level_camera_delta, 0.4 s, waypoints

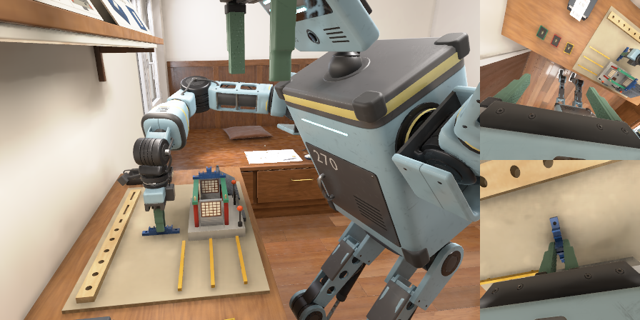R -222 442 729, 0 100 0, -11 0 99, 14. L 18 18 376, 0 100 0, -37 0 93, 110. Base. Camera 478, -1 34 94, 100 2 0

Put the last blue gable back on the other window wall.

R500490500500500500486 L500500500 B500500500
